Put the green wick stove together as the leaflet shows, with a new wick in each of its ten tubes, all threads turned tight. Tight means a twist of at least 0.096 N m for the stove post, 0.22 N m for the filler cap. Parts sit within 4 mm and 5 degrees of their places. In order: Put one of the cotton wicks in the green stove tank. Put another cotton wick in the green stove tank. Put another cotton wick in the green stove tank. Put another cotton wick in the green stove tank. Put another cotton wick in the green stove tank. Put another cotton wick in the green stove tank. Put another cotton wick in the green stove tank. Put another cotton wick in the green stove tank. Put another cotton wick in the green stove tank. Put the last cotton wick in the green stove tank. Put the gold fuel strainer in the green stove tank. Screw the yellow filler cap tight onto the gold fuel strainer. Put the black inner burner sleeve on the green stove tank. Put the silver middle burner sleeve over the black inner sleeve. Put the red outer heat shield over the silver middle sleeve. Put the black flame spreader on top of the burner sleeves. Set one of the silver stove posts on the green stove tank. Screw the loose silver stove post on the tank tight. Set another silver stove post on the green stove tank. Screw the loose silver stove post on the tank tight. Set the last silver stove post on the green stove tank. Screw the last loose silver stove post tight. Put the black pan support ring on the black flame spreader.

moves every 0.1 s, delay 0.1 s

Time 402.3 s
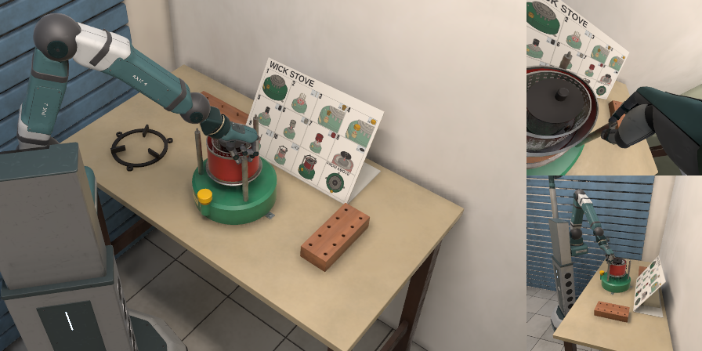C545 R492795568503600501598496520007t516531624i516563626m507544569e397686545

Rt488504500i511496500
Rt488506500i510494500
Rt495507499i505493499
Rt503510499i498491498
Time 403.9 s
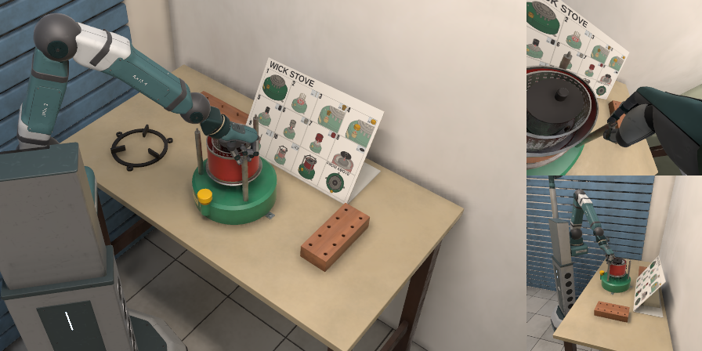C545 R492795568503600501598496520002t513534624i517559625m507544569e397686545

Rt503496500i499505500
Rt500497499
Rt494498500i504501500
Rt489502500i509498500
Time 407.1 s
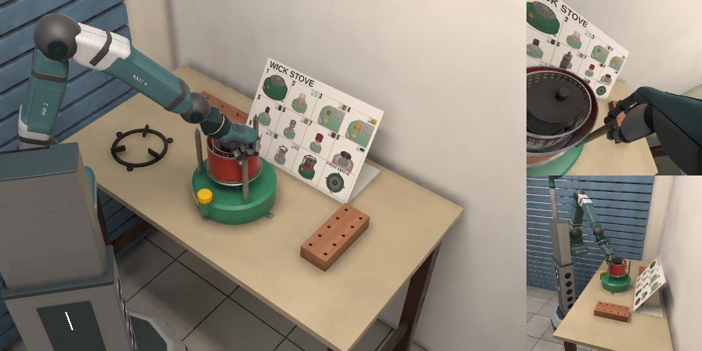C545 R492794568504600501598496520000t507537625i524555625m507544569e397686545

Ri496491496
Rt511511496i496490495
Ri496489495
Rt510513495
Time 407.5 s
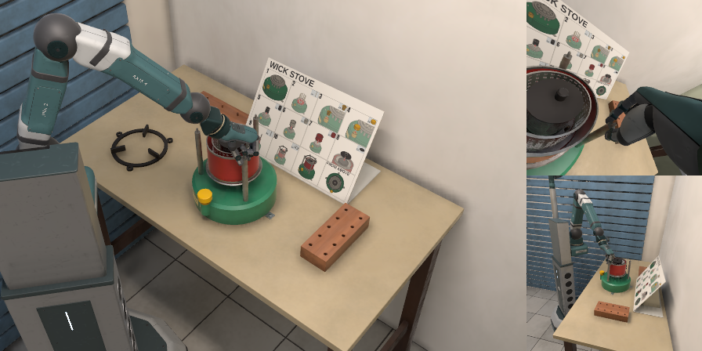C545 R492795568504600501598496520001t511534625i519558626m507544569e397686545

Rt508514495
Rt503500499i499501500
Rt502498500i499503500
Rt502496500i499505500
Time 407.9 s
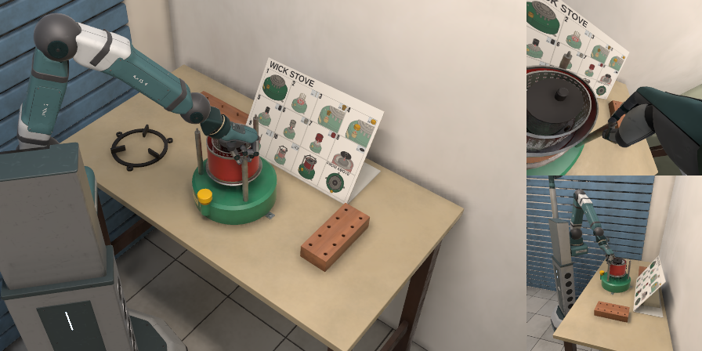C545 R492795568503600501598496520004t515533624i516560626m507544569e397686545

Rt499497500i501503500
Rt493499500i506501500
Rt489503500i511497500
Rt488506500i511495500
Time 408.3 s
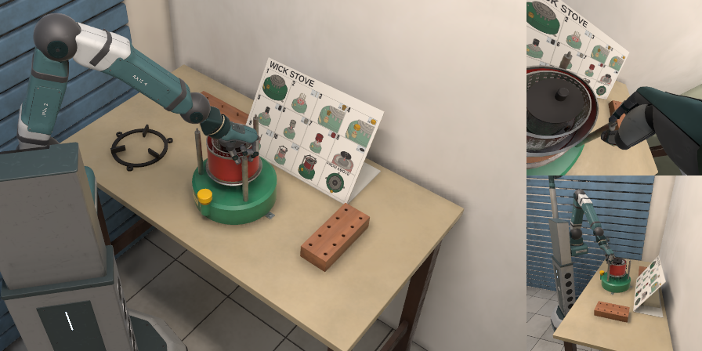C545 R492795568503600501598496520008t510530625i521562626m507544569e397686545

Rt493507499i506494499
Rt501509499i499491498
Rt509512498i495488497
Rt510512498i494488496
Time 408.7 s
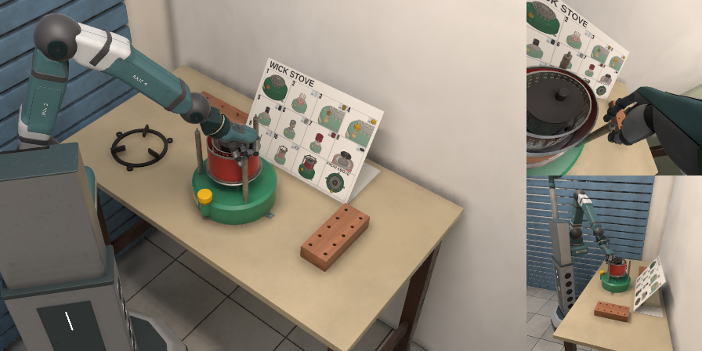C545 R492795568503600501598496520000t505538624i526554625m507544569e397686545

Rt511508499i496492498
R500501500
Rt512508498i497492497
Rt511509497i496491496
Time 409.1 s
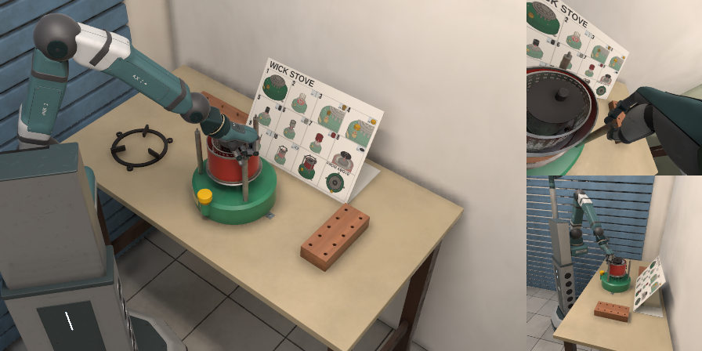C545 R492794568504600501598496520000t507537625i523556626m507544569e397686545

Rt511510496i496490495
Rt510512496i496489495
Rt510513495
hold
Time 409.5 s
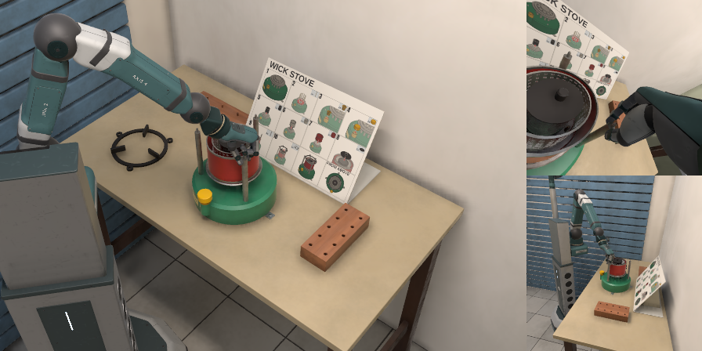C545 R492795568504600501598496520002t511534625i518558626m507544569e397686545

hold
Rt504499500i499502500
Rt503496500i498505500
Rt502496500i499505500
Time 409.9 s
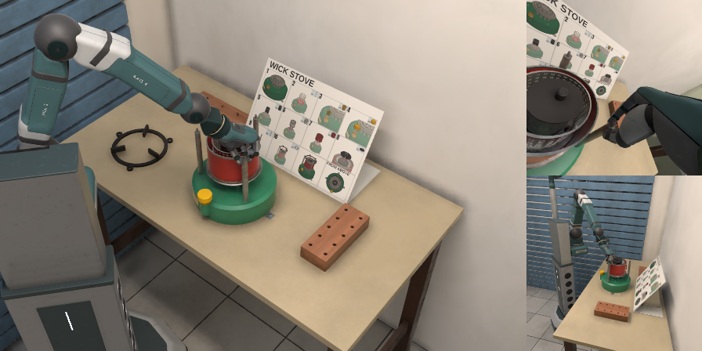C545 R492795568504600501598496520004t515533624i516560626m507544569e397686545

Rt496498500i504502500
Rt490501500i509499500
Rt487505500i511495500
Rt491507500i508494500
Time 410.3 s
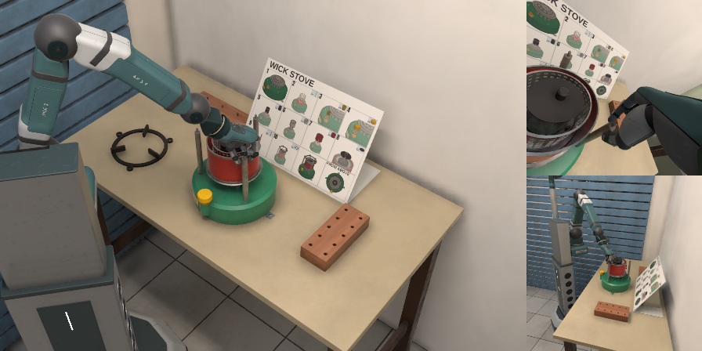C545 R492795568503600501598496520007t509531624i522562626m507544569e397686545

Rt498508500i502492499
Rt507511498i497489497
Rt510512498i494487496
Rt511508499i495492497
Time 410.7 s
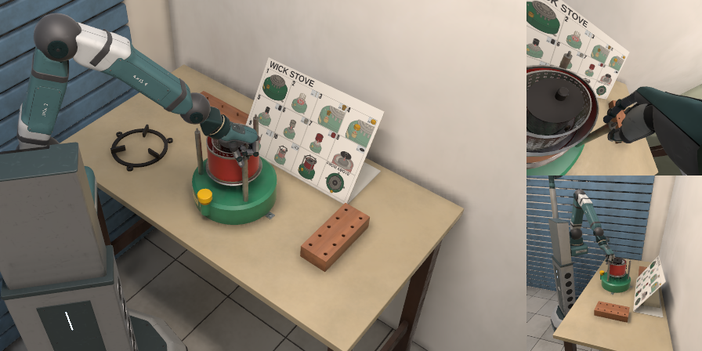C545 R492795568503600501598496520000t505538624i525554625m507544569e397686545

Rt511507499
Rt511508498
Rt511510497i497491496
Rt510511496i496490495
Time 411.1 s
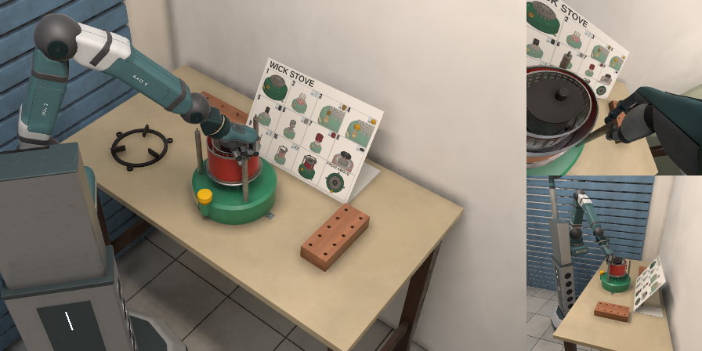C545 R492795568504600501598496520000t508536625i523556626m507544569e397686545

Rt510511496
Rt510512495i496489495
Ri498488496
Rt508514495
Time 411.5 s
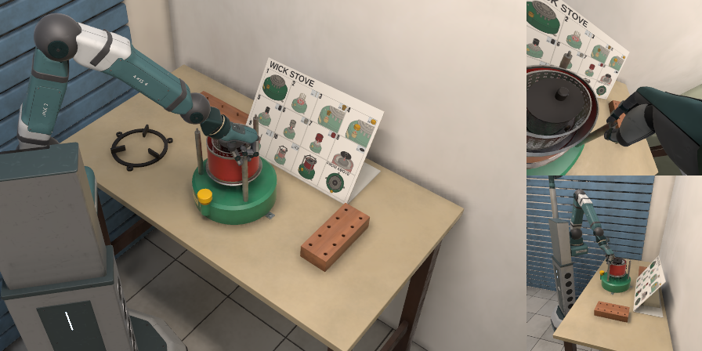C545 R492795568503600501598496520002t512534624i517559625m507544569e397686545

Rt503500500i499501500
Rt502497500i499504500
Rt502496500i499504500
Rt498497500i502503500
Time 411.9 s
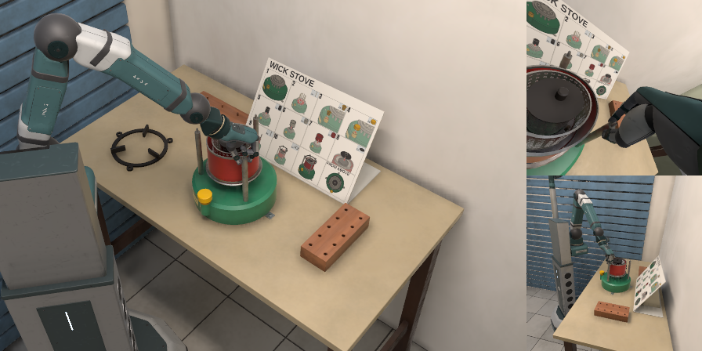C545 R492795568504600501598496520006t515532625i515561626m507544569e397686545

Rt492500500i507500500
Rt488503500i511497500
Rt489506500i511495500
Rt495507499i505493499
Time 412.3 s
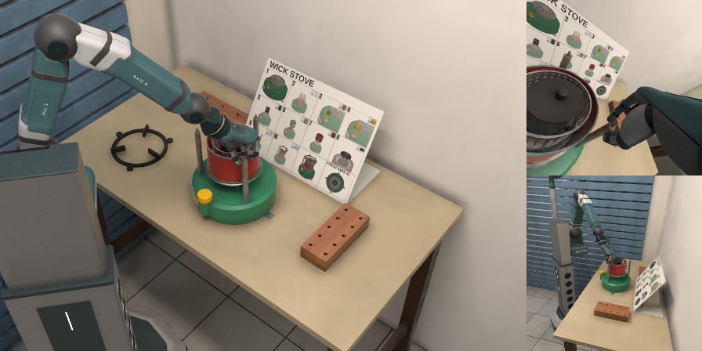C545 R492795568503600501598496520006t507532625i524561626m507544569e397686545

Rt503510499i498490498
Rt509512498i494487496
Rt512509499i495491497
hold
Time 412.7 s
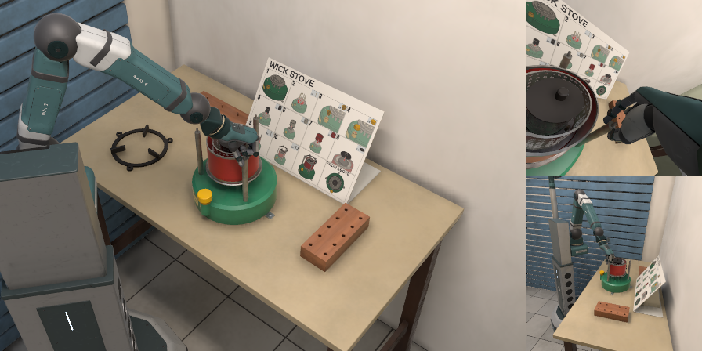C545 R492795568503600501598496520000t505538624i525554625m507544569e397686545

hold
Rt510509497i496491496
Rt511510497
Rt511511496i496490496
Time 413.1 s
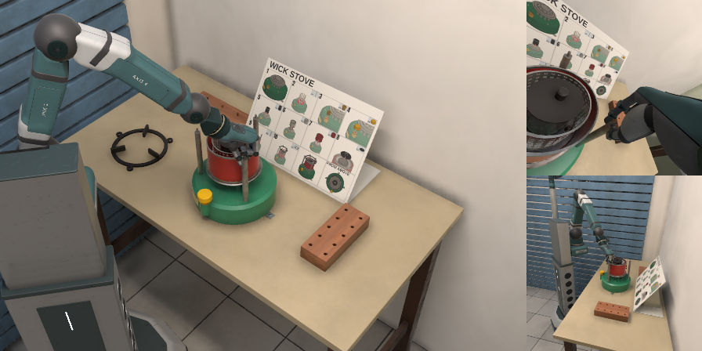C545 R492795568503600501598496520000t508536625i523556626m507544569e397686545

Ri496489496
Rt510513495
hold
Rt504500500i498500500
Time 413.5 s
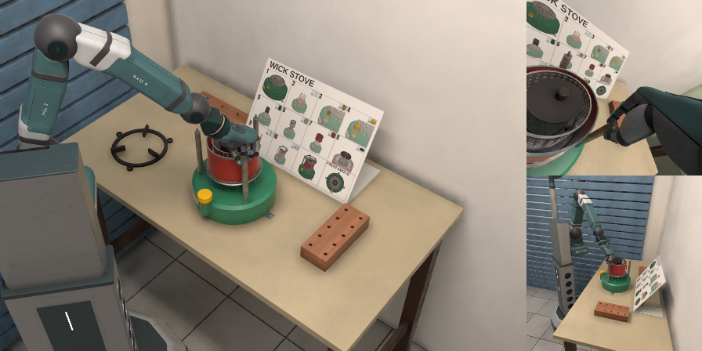C545 R492795568504600501598496520002t513534625i517559626m507544569e397686545

Rt503498500i499503500
Rt502496499i499505499
Rt500497499i501503499
Rt494498500i505502500
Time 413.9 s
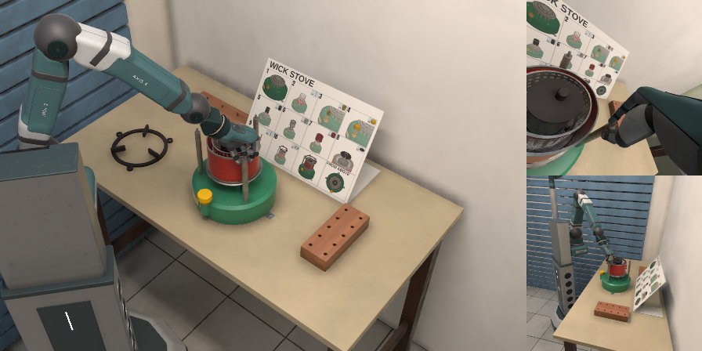C545 R492795568503600501598496520007t516531624i515562625m507544569e397686545

Rt489502500i509498500
Rt488505500i511495500
Rt492507500i507494500
Rt500509500i501492499
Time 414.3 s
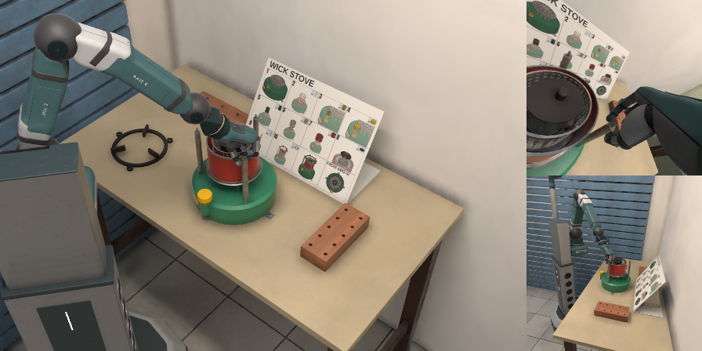C545 R492795568503600501598496520003t503534624i527559626m507544569e397686545

Rt508512499i496488497
Rt510513498i494487496
Rt511508498i496492497
Ri496492497
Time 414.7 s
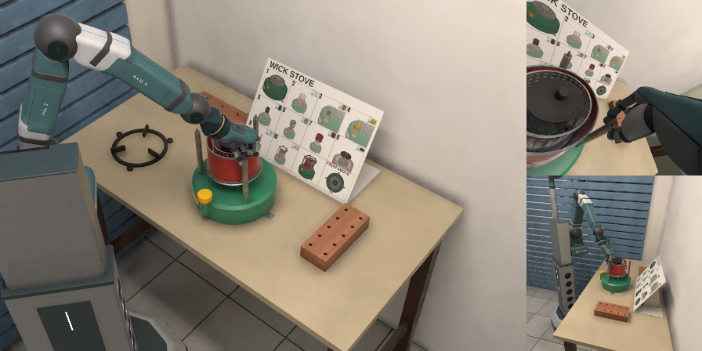C545 R492795568503600501598496520000t505538625i524555626m507544569e397686545

Rt511508498
Rt511509497i496491496
Rt511511496
Ri496490495
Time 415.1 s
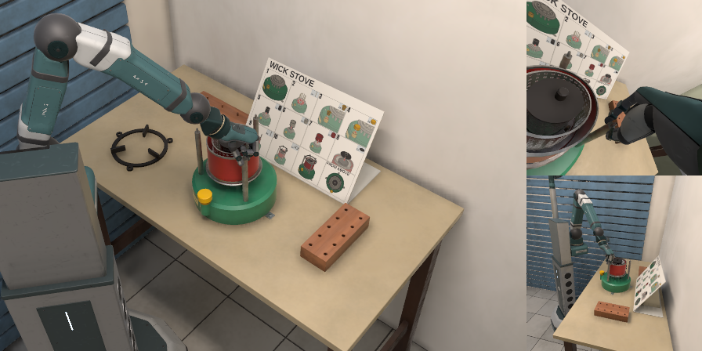C545 R492795568504600501598496520000t508536625i522557626m507544569e397686545

Rt510513495i497489495
hold
hold
Rt504499500i499501500
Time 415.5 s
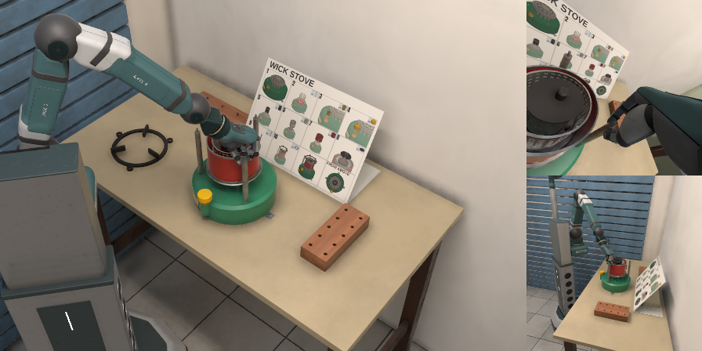C545 R492795568503600501598496520002t513534624i517559625m507544569e397686545

Rt503496500i498504500
Rt502496500i498505500
Rt497497500i503503500
Rt491501500i508500500
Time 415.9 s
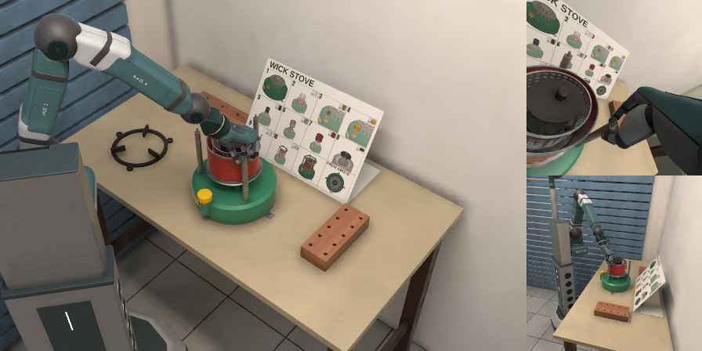C545 R492795568503600501598496520008t516530624i515563625m507544569e397686545

Rt488504500i512496500
Rt489506500i510494500
Rt497508499i504493499
Rt505511499i497490498
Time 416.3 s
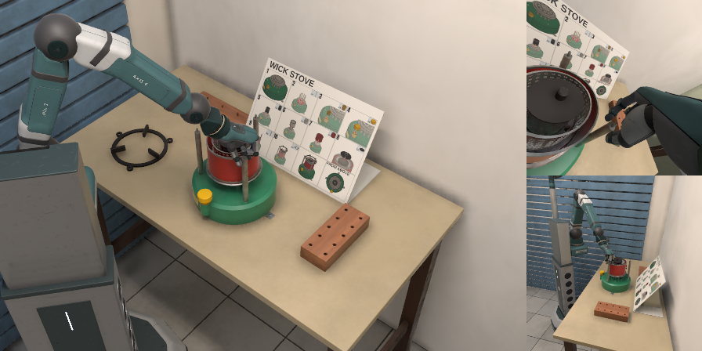C545 R492795568503600501598496520002t503534625i528559626m507544569e397686545

Rt510513498i494487496
Rt511508499i495491497
hold
Rt511508498i496492497
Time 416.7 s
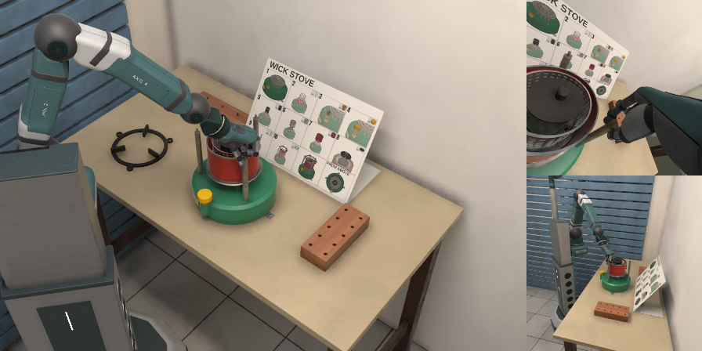C545 R492795568504600501598496520000t506538624i525555625m507544569e397686545

Rt511509497i496491496
Ri496491496
Rt511511496i496490495
Ri496489496
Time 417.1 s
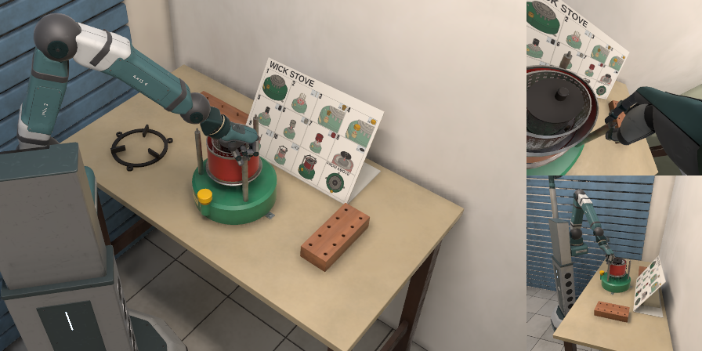C545 R492795568504600501598496520001t510535625i521557626m507544569e397686545

Rt510513496
hold
Rt503500500i498500500
Rt503497499i499503499
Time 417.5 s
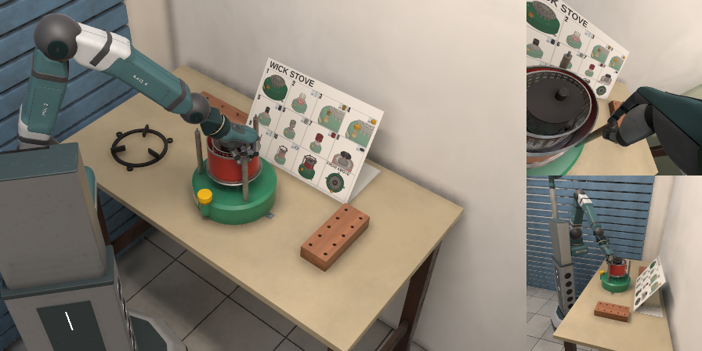C545 R492795568504600501598496520002t514534625i516559626m507544569e397686545

Rt502496499i499504499
Rt499497499i501503499
Rt493499500i506501500
R500500500t488503500i510498500
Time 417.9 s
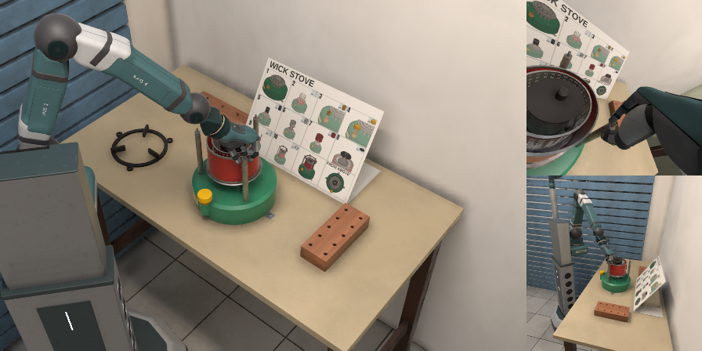C545 R492795568503600501598496520008t515530624i516563625m507544569e397686545

Rt488506500i511495500
Rt493507500i506494500
Rt502509500i500491499
Rt509512498i495488497
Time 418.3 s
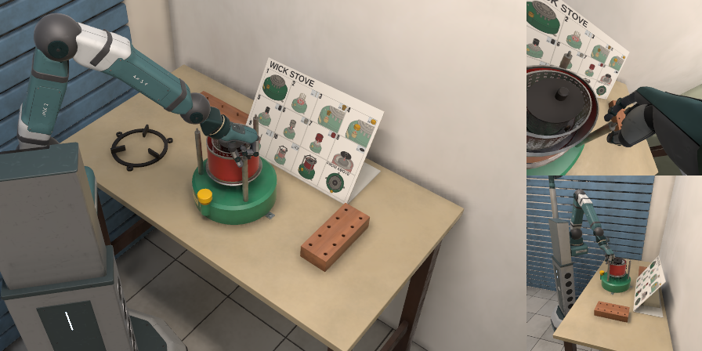C545 R492795568503600501598496520000t503537624i527557625m507544569e397686545

Rt510512498i494487496
Rt511508499i496492497
Rt511507499i496492497
Rt511508498
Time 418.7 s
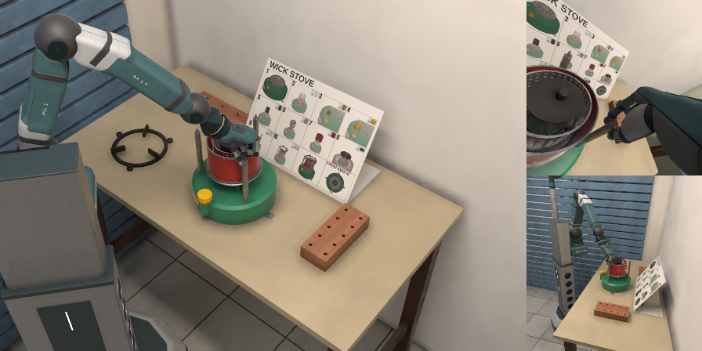C545 R492795568504600501598496520000t506538625i524555626m507544569e397686545

Rt511509497i496491496
Rt511511496i496490495
hold
Rt510513495i497489495
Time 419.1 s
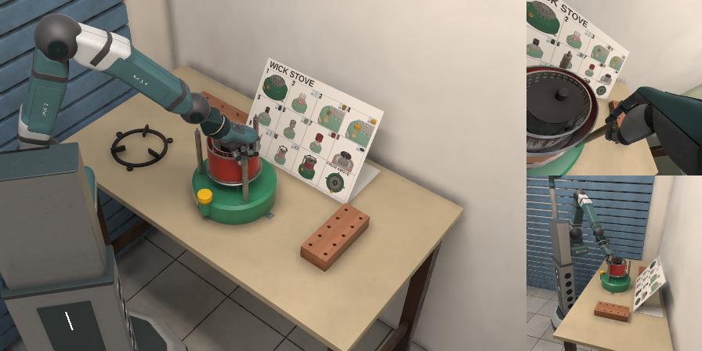C545 R492795568503600501598496520001t510535625i520558626m507544569e397686545

Rt509514495
hold
Rt504498500i499502500
Rt503496500i499505500
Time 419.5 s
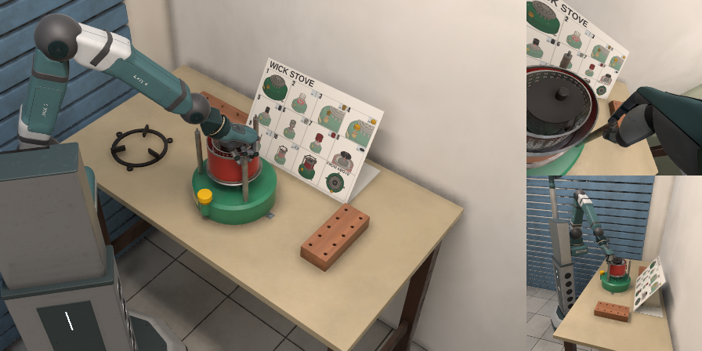C545 R492795568503600501598496520002t514534625i516559625m507544569e397686545

Rt501496500
Rt496498500i504502500
Rt490501500i509499500
Rt487505500i511495500
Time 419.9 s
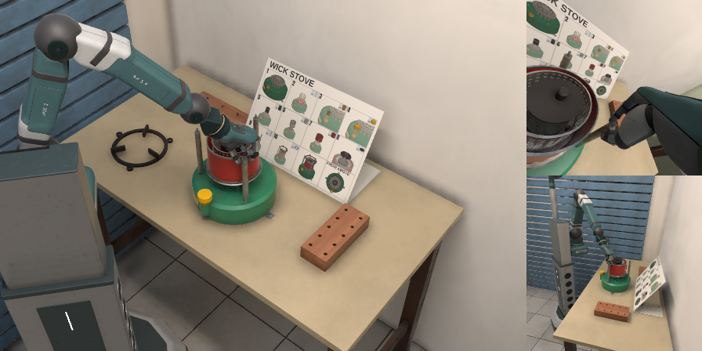C545 R492795568503600501598496520008t512530625i520563626m507544569e397686545

Rt491507500i509494500
Rt498508499i502492499
Rt506511498i496489497
Rt510512498i494487496
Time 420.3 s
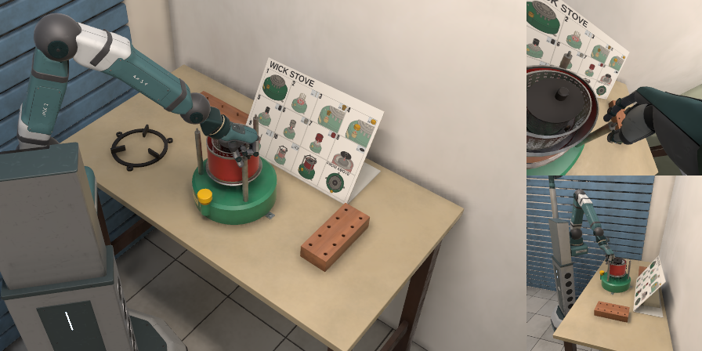C545 R492795568503600501598496520000t505538624i526555625m507544569e397686545

Rt511508499i495492497
hold
Rt511508498
Rt511509497i497491496
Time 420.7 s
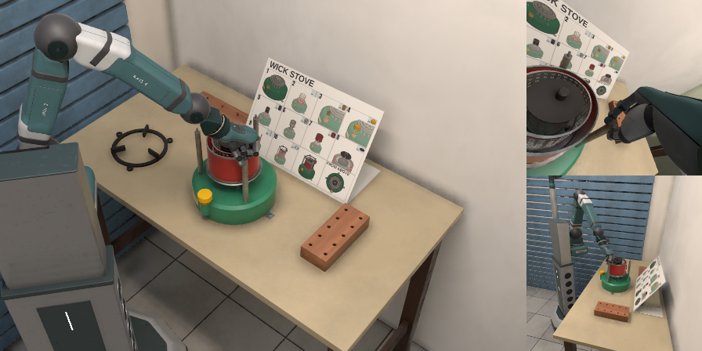C545 R492795568504600501598496520000t507537625i523556626m507544569e397686545

Rt511510496i497490496
Rt510511496i496489496
Rt510512496
Rt509513496
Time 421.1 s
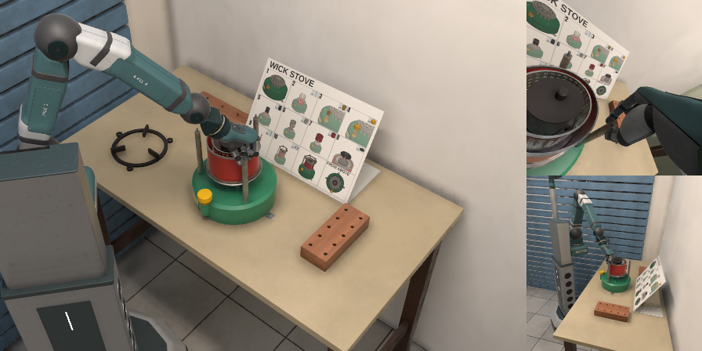C545 R492795568504600501598496520001t511534625i519558626m507544569e397686545

Rt508514495
Rt504500500i498501500
Rt504497500i498504500
Rt503496499i498505499
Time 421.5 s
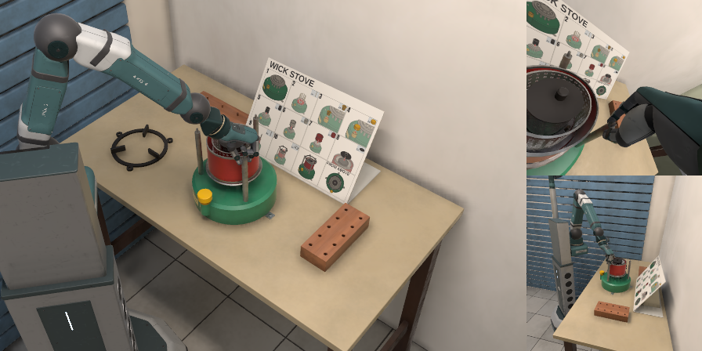C545 R492795568504600501598496520005t515532625i516561626m507544569e397686545

Rt498497499i502503499
Rt492500500i507500500
Rt488503500i511497500
Rt488506500i510494500
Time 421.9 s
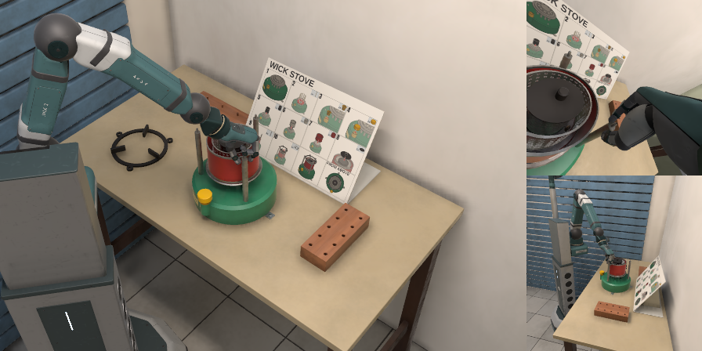C545 R492795568503600501598496520008t511530624i520563626m507544569e397686545

Rt495507500i505493500
Rt503510499i498491498
Rt509513498i494488496
Rt512509499
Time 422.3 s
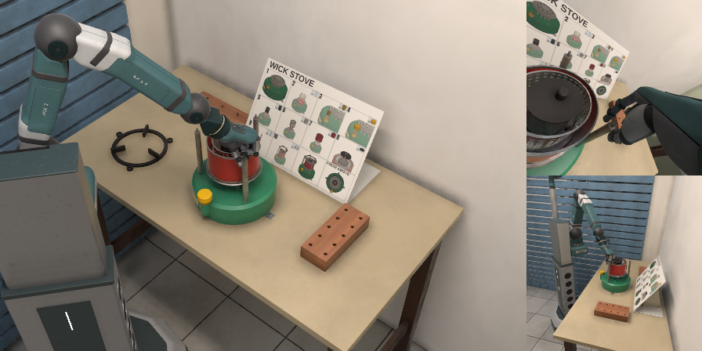C545 R492795568503600501598497520000t505538624i525555625m507544569e397686545

Ri496492497
Rt511508498
Ri496491496
Rt510510497
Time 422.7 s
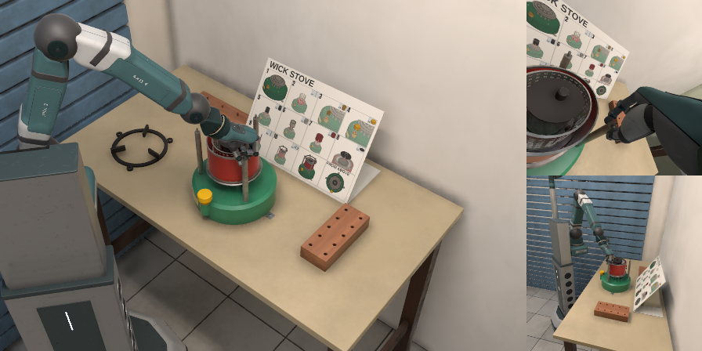C545 R492795568503600501598496520000t508536625i523556626m507544569e397686545

Rt510511496i496490496
Rt510512496i496489496
Rt510513495
hold
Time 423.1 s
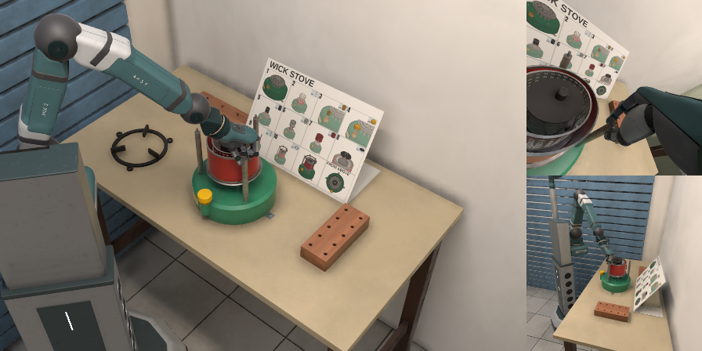C545 R492795568503600501598496520002t512534625i518558626m507544569e397686545

Rt504500500i499500500
Rt502498500i499503500
Rt502496500i499505500
Rt499497499i500503499
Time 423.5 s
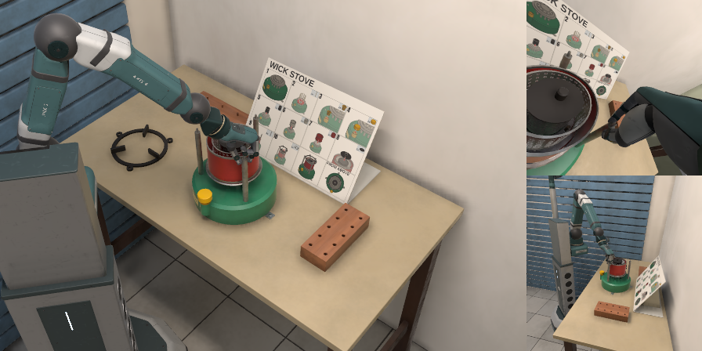C545 R492795568504600501598496520005t516532625i515561626m507544569e397686545

Rt494499499i505501499
Rt489502500i510498500
Rt488505500i512495500
Rt492507500i507494500
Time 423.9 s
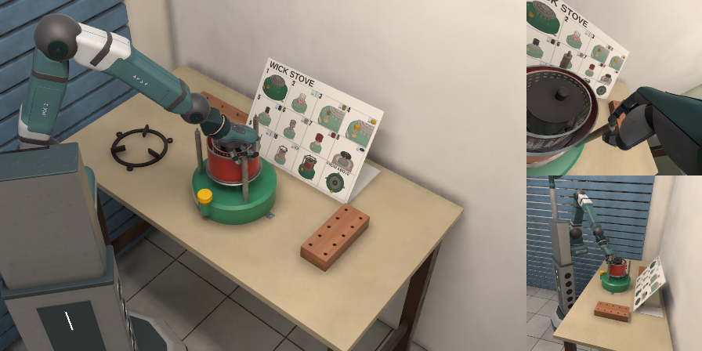C545 R492795568503600501598496520007t508531624i522562626m507544569e397686545

Rt500509500i501492499
Rt507512498i495489497
Rt510512498i494487496
Rt511508499i496492498
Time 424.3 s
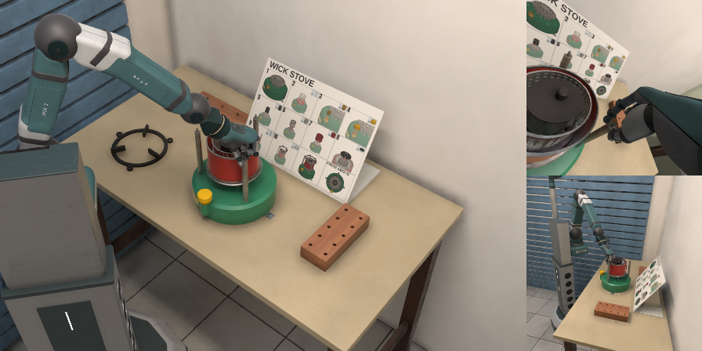C545 R492795568503600501598496520000t505539624i525555625m507544569e397686545

Rt511507499
Ri497492497
R500501500t510509498
Rt510509497i497491496
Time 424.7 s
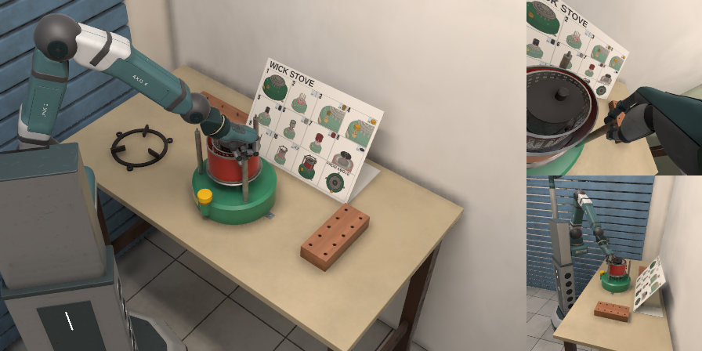C545 R492795568504600501598496520000t507536625i523556626m507544569e397686545

Rt510510497i497491496
hold
hold
Rt509511497i498490496
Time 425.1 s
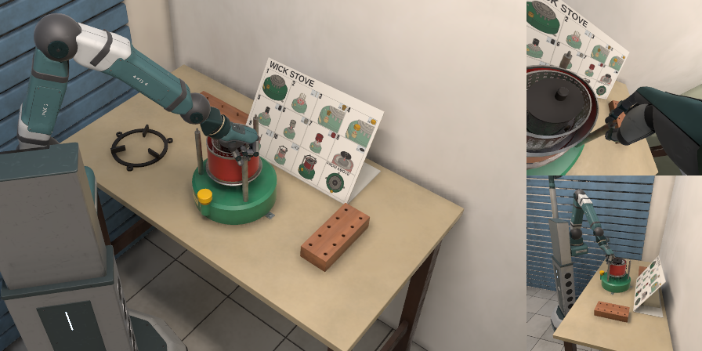C545 R492795568504600501598496520000t509535625i521557626m507544569e397686545

Rt500499499i500501499
Rt499497499i502504499
Rt498497500
Rt497499500i503502500
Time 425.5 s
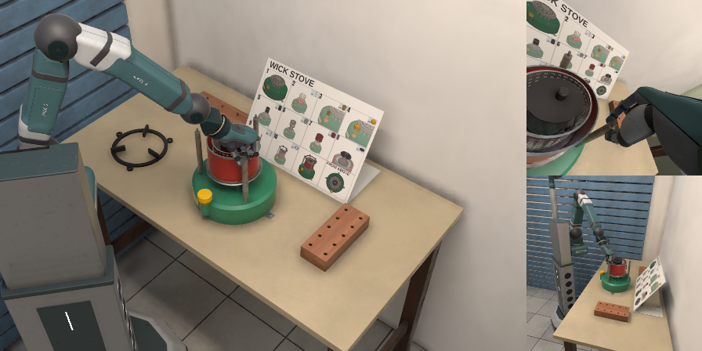C545 R492795568503600501598496520004t508533624i523560625m507544569e398686545

Rt495501500i504499500
Rt495503500i505497501
Rt496503500i504497500
Rt500506500i500495500
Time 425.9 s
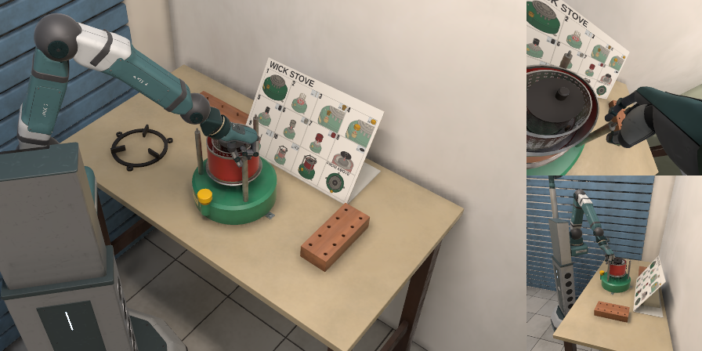C545 R492795568503600501598496520003t503534624i527559626m507544569e398686545

Rt506509499i496491498
Rt511512498i494487496
Rt512508499i495491497
hold
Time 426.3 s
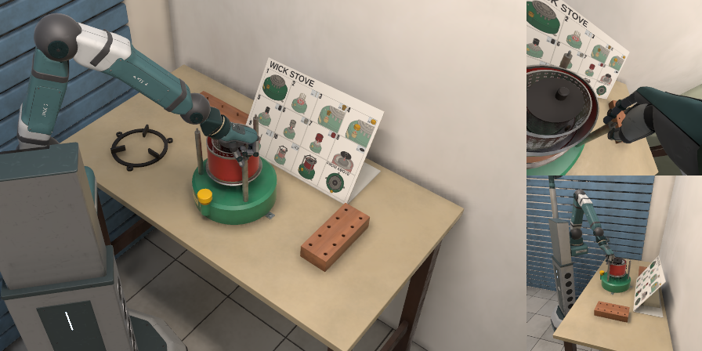C545 R492795568503600501598496520000t505539624i525554625m507544569e398686545

Rt510507499
Ri497492497
hold
hold
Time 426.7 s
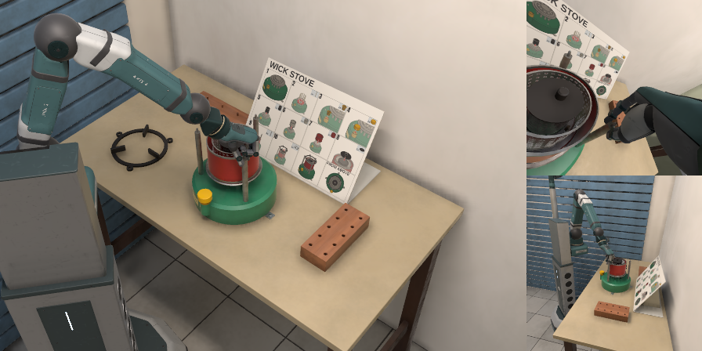C545 R492795568504600501598496520000t507537625i523556626m507544569e397686545

hold
hold
Rt509509498
Rt507512497i499489496
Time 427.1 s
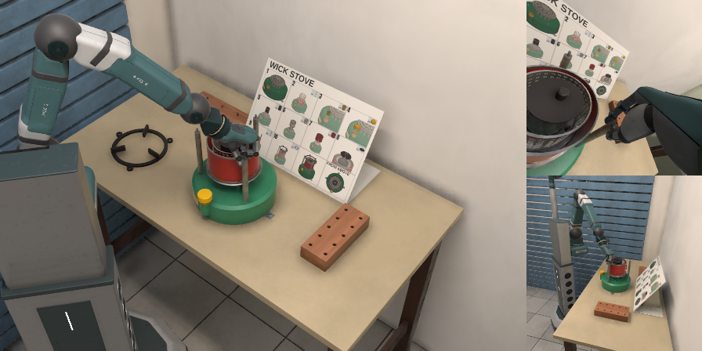C545 R492795568503600501598496520000t507537625i523556626m507544569e397686545

Rt502507498i500494497
Rt497501499i503500499
Rt495498500i503503500
Rt499496500i501504500
